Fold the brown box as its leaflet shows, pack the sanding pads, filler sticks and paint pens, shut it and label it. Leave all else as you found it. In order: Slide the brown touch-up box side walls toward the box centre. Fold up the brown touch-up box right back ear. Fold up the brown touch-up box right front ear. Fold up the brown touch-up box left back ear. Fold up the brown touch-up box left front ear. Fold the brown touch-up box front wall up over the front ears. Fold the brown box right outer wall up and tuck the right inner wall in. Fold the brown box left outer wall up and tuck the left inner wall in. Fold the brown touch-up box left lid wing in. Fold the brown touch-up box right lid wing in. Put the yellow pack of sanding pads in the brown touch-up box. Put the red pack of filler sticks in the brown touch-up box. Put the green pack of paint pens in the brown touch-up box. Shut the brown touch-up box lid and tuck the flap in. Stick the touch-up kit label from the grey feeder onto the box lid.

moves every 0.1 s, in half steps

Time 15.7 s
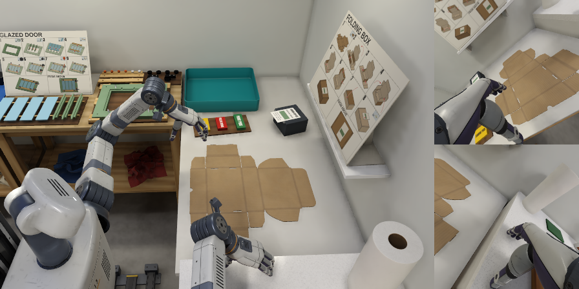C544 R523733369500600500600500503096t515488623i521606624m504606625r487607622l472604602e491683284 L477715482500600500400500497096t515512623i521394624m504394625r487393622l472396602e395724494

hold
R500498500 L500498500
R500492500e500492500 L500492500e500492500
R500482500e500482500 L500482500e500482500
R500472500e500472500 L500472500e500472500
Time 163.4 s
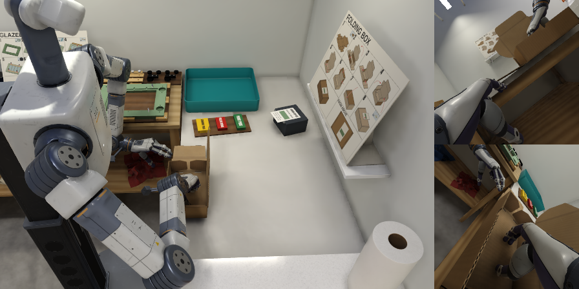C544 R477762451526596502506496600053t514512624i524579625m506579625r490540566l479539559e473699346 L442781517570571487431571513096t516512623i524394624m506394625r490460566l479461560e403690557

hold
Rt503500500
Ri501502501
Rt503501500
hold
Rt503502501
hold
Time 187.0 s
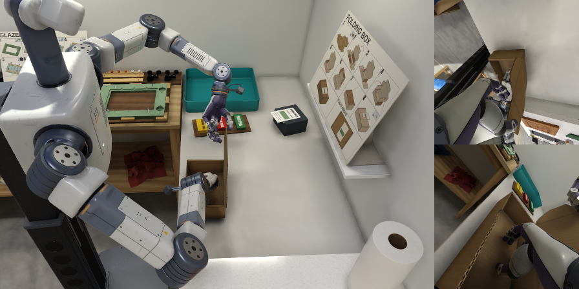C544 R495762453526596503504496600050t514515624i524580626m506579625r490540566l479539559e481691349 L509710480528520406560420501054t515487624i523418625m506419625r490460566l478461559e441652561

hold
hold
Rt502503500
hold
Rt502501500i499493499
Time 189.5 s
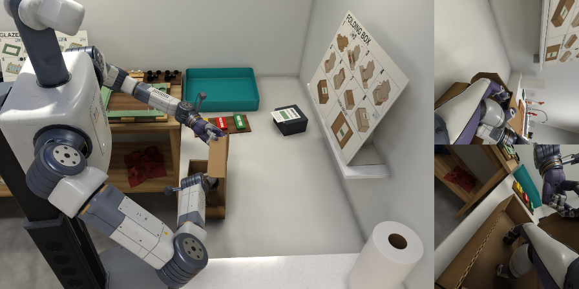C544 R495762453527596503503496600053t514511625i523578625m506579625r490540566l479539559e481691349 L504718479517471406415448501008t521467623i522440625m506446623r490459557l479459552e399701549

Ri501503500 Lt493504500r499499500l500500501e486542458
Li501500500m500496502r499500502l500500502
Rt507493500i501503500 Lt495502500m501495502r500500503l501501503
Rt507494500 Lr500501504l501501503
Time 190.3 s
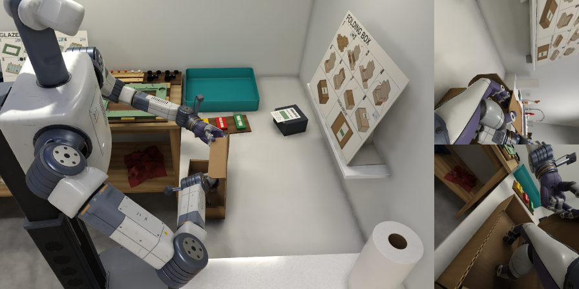C544 R495762452527596503503496600053t514511624i524579625m506579625r490540566l479539559e481691349 L503718480515469406410456501017t519473624i523438625m506443625r490459562l479460556e396706544

Rt508497500 L483486557t500501500i500497500m500499500e466498499
L492484568t499502500i500497500m500496500e478492506
Rt508497501 L501496590t498511500i500488500m500483501r500500502l500500502e491492506
Rt508498501 L508510613t497515500i500483500m500477501r500500504e503498502
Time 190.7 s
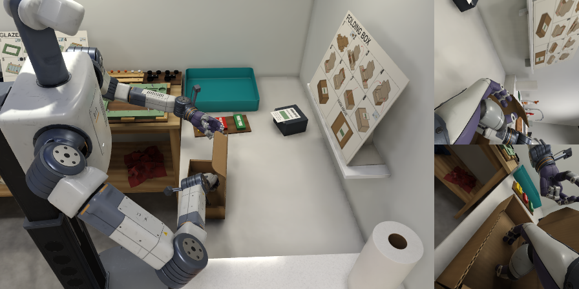C544 R495762452527596503503496600053t514511624i524579626m506579625r490540566l479539559e481691348 L500716494514470406410456501027t519477624i523431626m506437625r490459560l478460555e391704545

Rt508499501 L522520595513506490500t497511500r500500504e529504501
Ri500503500 L539520551532512477500m500490500r500501503l500500502
Rt508499500 L551516518544518468500r500500502
Rt508500500 L552516506548520466500t499501500r500500502
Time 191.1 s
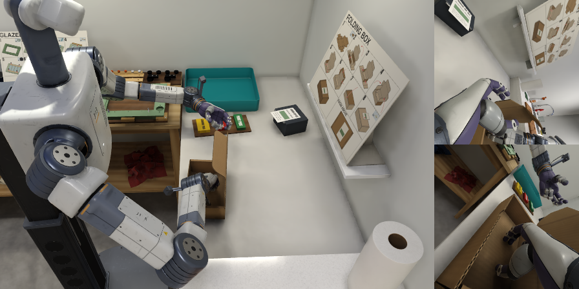C544 R495762452527596503503496600053t514512625i524579626m506579625r490540566l479539559e481691348 L506720508504487401405469501054t516488624i523418626m506419625r490460565l478460558e401705545

L550516502549518464500l501500501
Rt508501501 L549518501549518464500
L548518498551518465500
Rt509501501i500502500 L548516498552520464500l500501501
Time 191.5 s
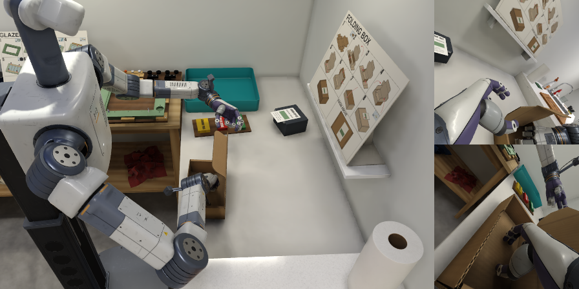C544 R495762452527596503503496600053t514512624i524580625m506579625r490540566l479539559e481691348 L514724508492518402401491506055t515489624i523418626m506418625r490460566l479460559e416703545

Rt509502500 L545518496552520464500
L542520494549518464500
Ri500501500 L549524477536512475500
Rt509503500 L560528452516506489500
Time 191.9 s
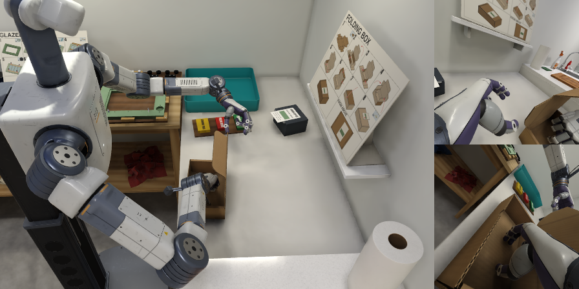C544 R495762452527596503503497600053t515513624i524581625m506579625r490540566l479539559e481691349 L524730506489555417403513521055t515489624i523418626m506418625r490460566l478461559e426702543

L543530435504502498500e538510469
L513526435
L493518455
Rt509504500i500499500 L494508481
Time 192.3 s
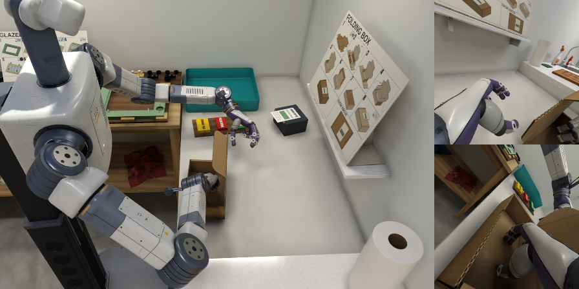C544 R495762452527596503503497600052t515513624i524581625m506579625r490540566l479539559e481691349 L528734494489557419404514523055t515489624i523418626m506418625r490460566l478461559e430704538

hold
Ri500499501
Rt509505501i500498501
L489502502
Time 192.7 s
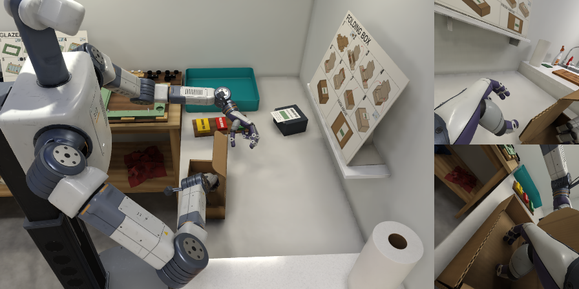C544 R495762452527596503503496600053t515513624i524580625m506579625r490540566l479539559e481691348 L528734493489557419404514522055t515489624i523418626m506418625r490460566l478461559e430704538

R501526496496502502500 L472504501
R501526496t509505500 L459506505
Rt509506500 L459506505
L460504500
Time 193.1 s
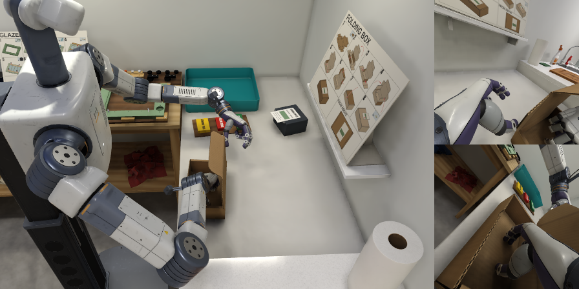C544 R495762452526596502503497600052t516513625i524580626m506579625r490540566l479539559e481691349 L521735494489557419404514522054t515487624i523418626m506418625r490460566l478461559e422705541

Rt508506500i500498500 L460498490
L466490482
L475484474t502505500
Rt508507499 L483482465
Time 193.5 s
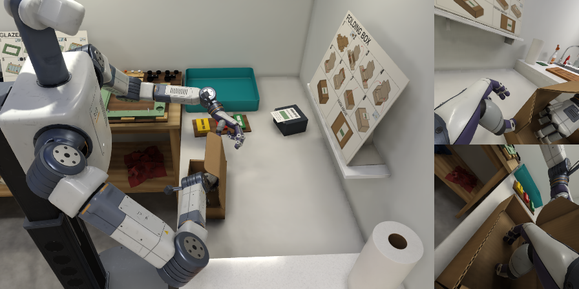C544 R495762452526596502503497600052t516513625i524580625m506579625r490540566l479539559e481691349 L513733491490557419404514522052t512485624i523418626m506418625r490460566l478461559e415705543

L491484458t504506501
Rt507507499 L500488456
Rt507508499 L507492453t506504501e510502497
Rt507508500 L509494464t506502500
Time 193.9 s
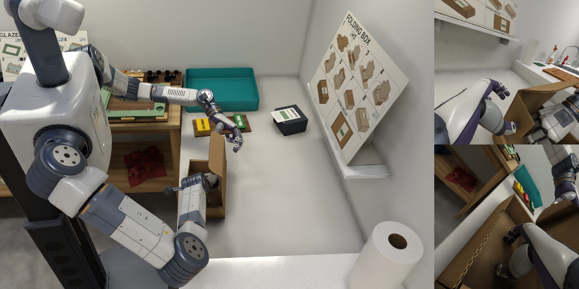C544 R495762452526596502503497600052t516513624i524580625m506579625r490540566l479539559e481691349 L512730482489557419404514523058t513491625i523418626m506418625r490460566l478461559e414705543

Lt506500500
Lt505499500
Rt507508500i500497500 Lt504498500
Rt507509500 Lt503501500i500502500m500503500
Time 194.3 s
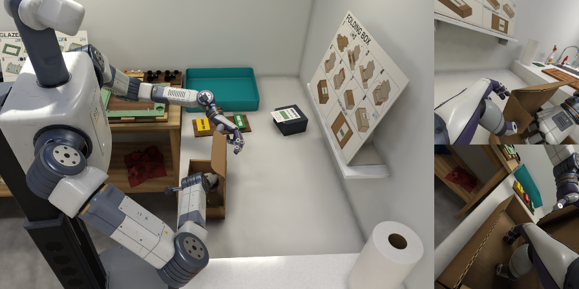C544 R495762452526596502503497600052t516513624i524580625m506579625r490540566l479539559e481691349 L512729480489557419404514523058t515492625i523418626m506418625r490460566l478461559e415705543

L504504495t500501500i500512500m500512500
L502504491m500512500
Rt506509499 L500506487i500513500m500512500
L500506487t501499500i500510500m500509500
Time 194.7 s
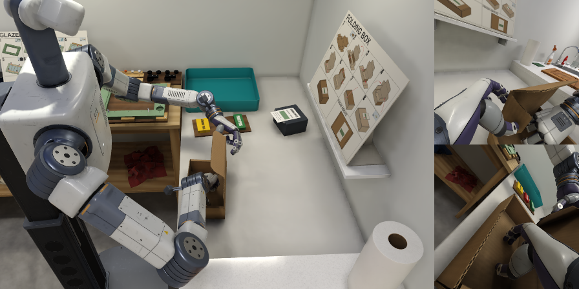C544 R495762452526596502503497600052t516513625i524580625m506579625r490540566l479539559e481691349 L512730479489557419404514523047t514493624i523430626m506431626r490460566l478461559e415705543

Ri500496500 L500506487t501491500i500502499m500501499r500500499l501500499
R502524494t506510500i500496501 L498506489r500500498
L502506491499498504500t501488500i500502499m500502499l500499498
L505506494501496508500r500500498
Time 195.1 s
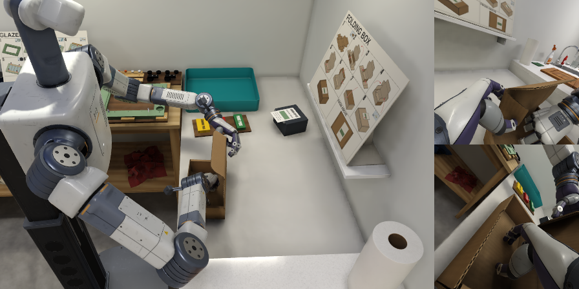C544 R495762452526596502503497600050t516515625i523580626m506579625r490540566l479539559e481691349 L511730477489557418403513522036t514484624i523434625m506433625r490460565l479461558e414706542

Ri500496500 L508506496503494512500t501494500i500504500m500505500
L506506495502492514500t501494499i500504500m500504500
Rt504505499 L508506493502492514500t501494499i500504500m500504500
Rt503502500 L508506493502494514500t501494499i500504499m500504499
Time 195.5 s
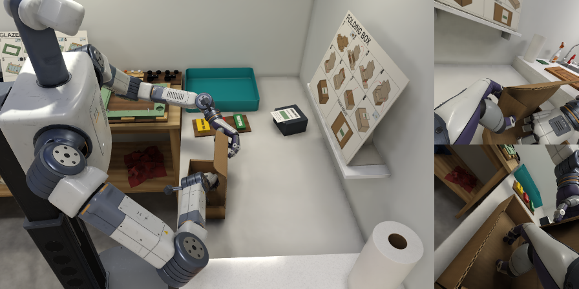C544 R495762453526596502503497600043t518521624i523579626m506579625r490540566l479539559e481691349 L511731476487557419402504518023t515478624i524439625m506439624r490460563l478460557e416704544

Rt502500500 L506506495502494514500t501494499i499505499m500504499
Rt501498500i501498499 L506506495502494514500t501493499i499505499m500504499r500499499l501500499
Rt501496500 L505504496503496510500t501493499m500504499
Rt500495501 L504504498t501492499i500505499m500504499
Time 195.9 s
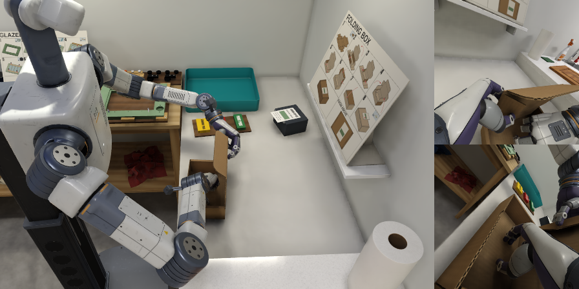C544 R495762453526597502503497600043t518521623i523579625m506579625r490540566l479539559e481691349 L512731475485557419401495514015t515474623i523444624m506444623r490459563l479460557e418703545

Rt499493501i501498500 Lt501491498i500505499m500505499r500500499
Rt499492502 Lt501491498i499505499m500505499r500500498l500500499
Rt498491502 Lt501490498i499506499m499506499l500500498
Rt498490502i502499501 Lt501490498i499506499m499506498r500499498l500499498
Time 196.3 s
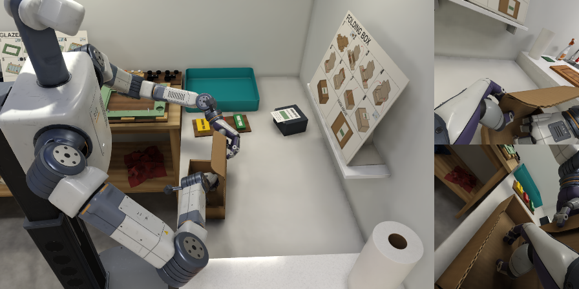C544 R495762453526597502504497600043t517521624i523578625m506579625r490540566l479539559e481691349 L512731475485557419401495514005t515468623i523448624m506447623r490459561l479460555e418703545

Rt498488502 Lt500490498i499506499m499507498r500499498l500499498
Rt497487501 L501502498r500500497l500499498
Rt497486501 Lt500494499i500503499m500504499r499499497l500499498
Rt496485500i501501500 Lt500496499i500502500l500499498
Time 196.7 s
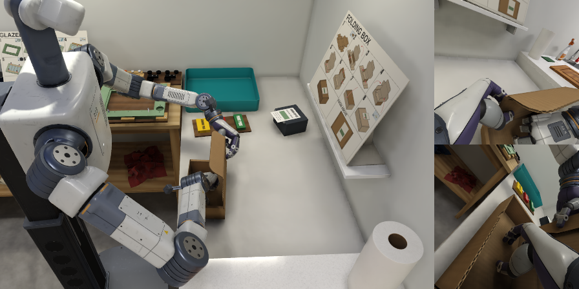C544 R495762453526597502504497600046t515517625i524577625m506579625r490540566l479539559e481691349 L512731475486557419401495514004t515468623i523449624m505449624r490458558l478459553e417703545

Rt498488500i501502500 Lt500497499i500501500m501502499r500499498
Rt498488500 Lt500498499i500500501
R503502500500500500500t500492500i501503501 L502504497t500499500m500501500r500500501l501501501
Rt501493500 L502504497499500502500
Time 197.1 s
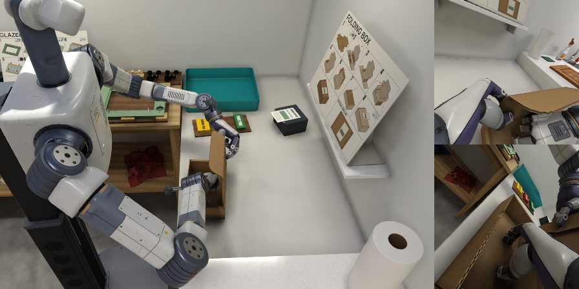C544 R495762453526597503504496600057t513507625i524578625m506579625r490540566l479539559e481691349 L512731475485557419401494514006t515470623i523449626m506449624r490458557l478458552e417703545

Rt502503500i500502501 Lt499497500i500503499m500503500
Rt502508500i499501500 Lt499496499r500500501l500500501
Rt501508500 Lm500503499
R500500500500500500500t501506500 Lm499503499
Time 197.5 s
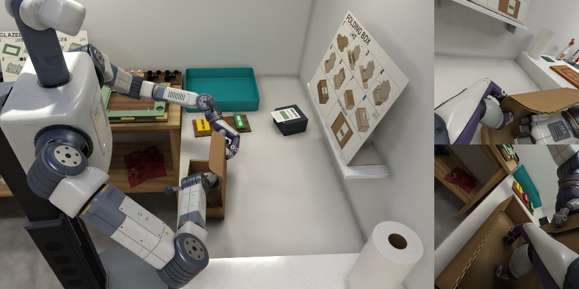C544 R495762453526597503503496600055t514510625i524580626m506579625r490540566l479539559e481691349 L512732474485557419401494514005t514470624i524450625m507449625r490458559l478459553e417703545

Rt501506500i499500500
Rt501505500
hold
Rt500499500i500502500m500502500 L499502502t500497500i500501500
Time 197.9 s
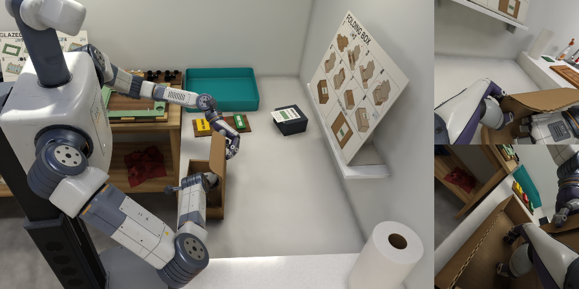C544 R495762453526597503503496600049t515516625i523580626m506580625r490540566l479539559e481691349 L512732474485557419401494514005t514470624i524450625m506450625r490458559l478459553e417703545

Rt500497500 L493502502t500499500i500501500m500501500
Rm500502500 L487502500t500501500i500498500m500498500
Rt500497500 L484502501t500504500i501494501m500496500
L485498507t500506500i500491500m500491500r500500501l500500501
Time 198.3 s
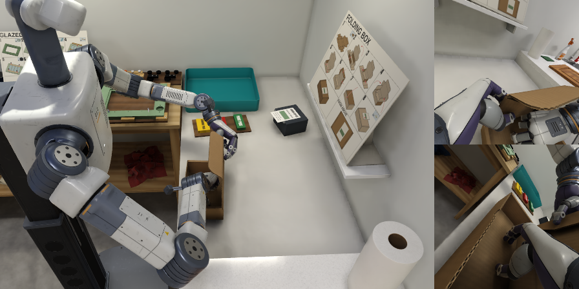C544 R495762453526597503503496600055t515512625i523582626m506582625r490540566l479539559e481691349 L509732475485557419401494514013t514474624i524446626m506446625r490458559l478459553e416702546

L487490525t500519500i500477500m500475500r500500502
L488482543t501525499i500477500m500468498l500500502
L491478553i499480499m500478499r500500502l501502503
L491480553t500505499m500493500r500500502l501502503
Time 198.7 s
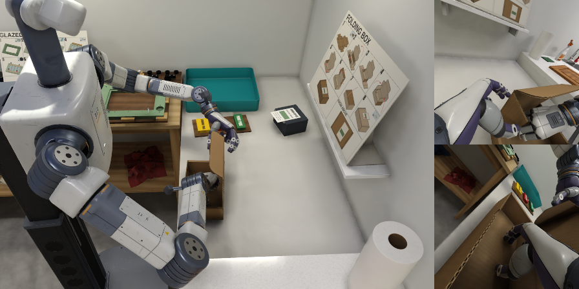C544 R495762453526597503503496600055t515512625i523582626m506582625r490540566l479539559e481691349 L507728484485557419401494514065t515498624i524420626m506415624r490458561l479460556e412699550

L490480550t500494500m500502501r500500502l501501503
L490480550t500490501i500499500r500500502l500500502
L489480552r500500502l500500502
L477486548506502499500
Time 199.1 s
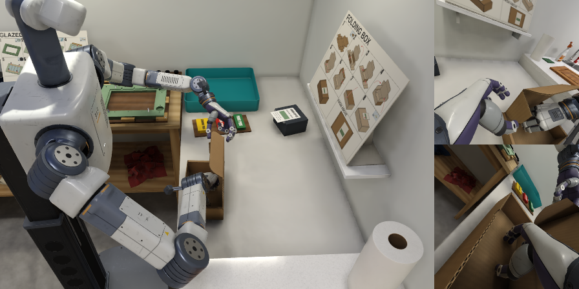C544 R495762453526597503503496600055t515512625i523582626m506582625r490540566l479539559e481691349 L505724494485557419401494514055t515489625i523418625m506418625r490458564l479461559e408695554

L437502538520506493500t500499500r500501501
R498496499497500500500 L399520530534510488500r500501501
R498486493496500499500t500501500 L379530525541512485500
R491472488497502500500 L392528512541512485500r500501501e438386546
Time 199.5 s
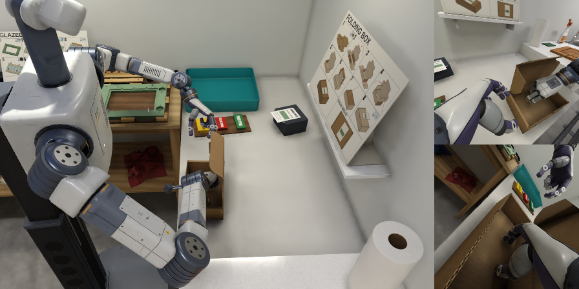C544 R494760452526597501503498600055t515512625i523582626m506582625r490540566l479539559e482690349 L484729502486576437402499519055t515488625i524418625m506418625r490459565l479461559e393680563

R481456481498508503500 L431522476537508490500e481414533
R475442479498512506500 L466516442533504492500
R471436479498514509500 L484514424530502493500
R468434476500516510500 L491514414533500492500
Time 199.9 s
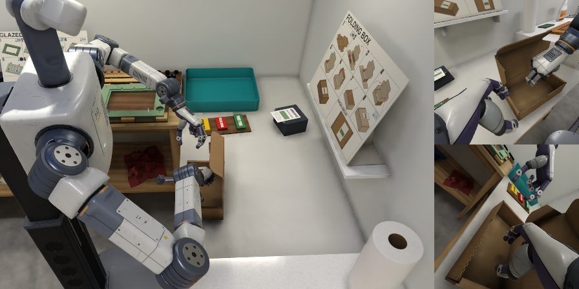C544 R489748448521598498512499599055t515512625i523582626m506582625r490540566l479539559e481688344 L476733490490590457403499523055t515488625i524418625m506418625r490460566l479461559e391673565

R465432477500516510500 L496514408536496492500
R473444453504524518500 L506518400537496490500
R486466418512536531500 L520522393539496491500
R495480389519544539500e435464380 L546526394536498492500
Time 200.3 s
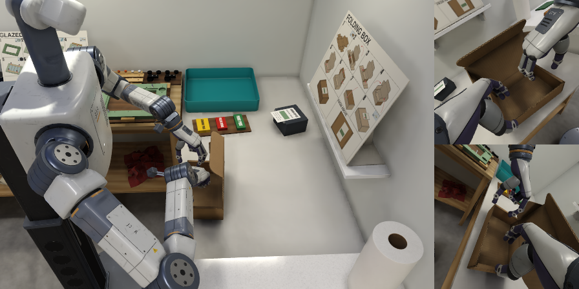C544 R483738436505600501533497594055t515512625i523582626m506582625r490540566l479539559e476685332 L479737470496598481402500520055t515488625i524418625m506418625r490460566l479461559e399703547

R495484382520546540500e423450376 L571532403530498493500
R494482381520548540500e412436380 L563530435519500494500
R493484385519546541500 L530514473
R515484409522548534500
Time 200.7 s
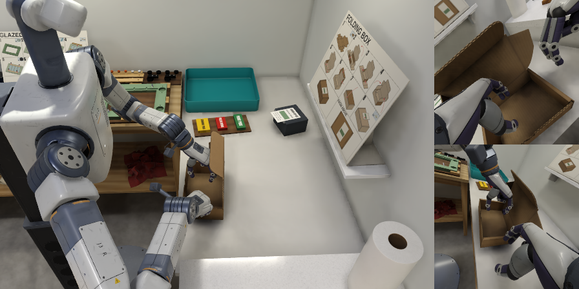C544 R481734411480596519564498577055t515512625i523582626m506582625r490540566l479539559e458672307 L489742459499600493402501520055t515488625i524418625m506418625r490460566l479461559e413716529

R551484448527552520500 L498500503500500500500
R584486477529556511500 L500502503
R600490492531556505500
R606490498530558503500
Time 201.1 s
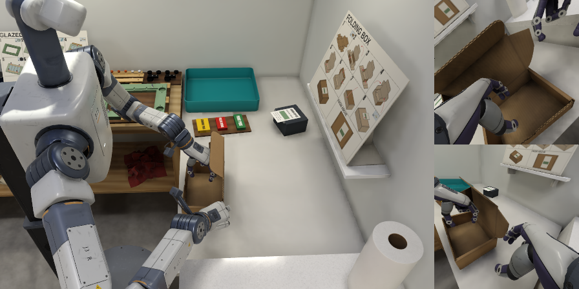C544 R499731408486587547589490545055t515512625i523582626m506582625r490540566l479539559e450669301 L489742459499600493402501520055t515488625i524418625m506418625r490460566l479461559e413716529

R600490499529558501500
R602496510524550501500
R607506524516534499500
R587508527508520499500
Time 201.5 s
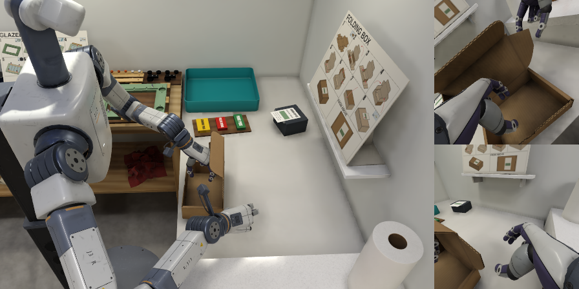C544 R521730411502579562598487514055t515512625i523582626m506582625r490540566l479539559e451681307 L489742459499600493402501520055t515488625i524418625m506418625r490460566l479461559e413716529

R544504518
hold
R497498500
hold
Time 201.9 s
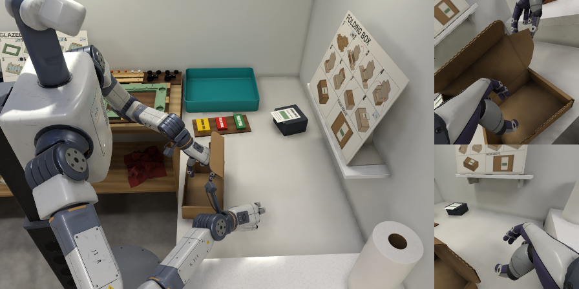C544 R523730412503578562598486512055t515512625i523582626m506582625r490540566l479539559e453685310 L489742459499600493402501520055t515488625i524418625m506418625r490460566l479461559e413716529

L500500500
hold
R502502501 L499498502
hold
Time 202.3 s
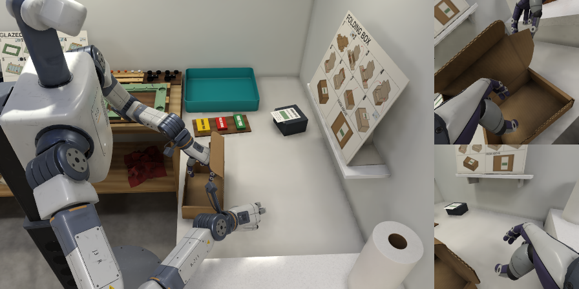C544 R524731412503578562598486512055t515512625i523582626m506582625r490540566l479539559e453685310 L489742459499600493402501520055t515488625i524418625m506418625r490460566l479461559e413716529

R500500500
hold
hold
hold
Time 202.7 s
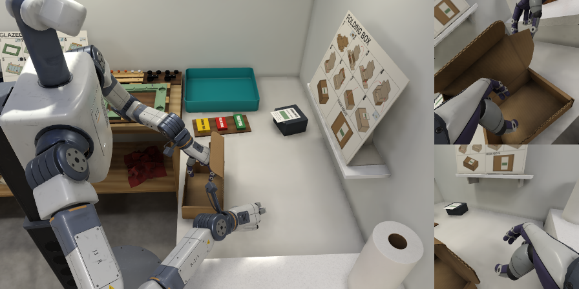C544 R524731412503578562598486512055t515512625i523582626m506582625r490540566l479539559e453685310 L489742459499600493402501520055t515488625i524418625m506418625r490460566l479461559e413716529

Re493510502
Re482526507
Re474536511
Re472538514
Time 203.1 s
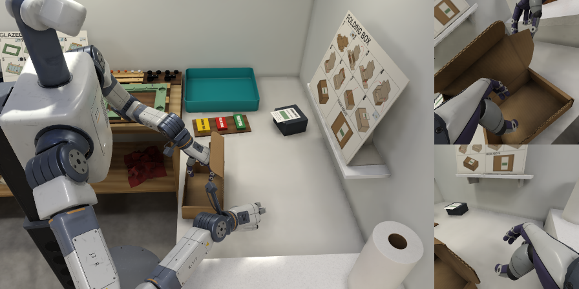C544 R524730412503578562598486512055t515512625i523582626m506582625r490540566l479539559e450689312 L489741459499600493402501520055t515488625i524418625m506418625r490460566l479461559e413716529

Re473538517
Re477532515
hold
hold
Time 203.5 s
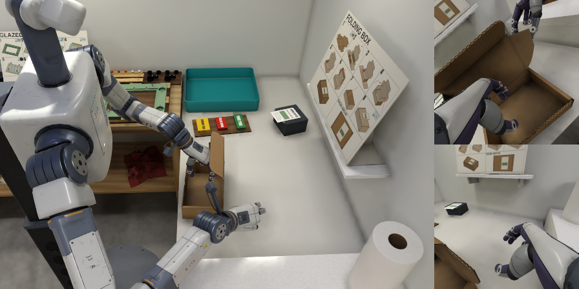C544 R524731412503578562598486512055t515512625i523582626m506582625r490540566l479539559e446695315 L489741459499600493402501520055t515488625i524418625m506418625r490460566l479461559e413716529

hold
R500502497513498502500 L501524496500498500500
R498506496525494503500 L500546490500496500500
R498512503529494504500 L499560492
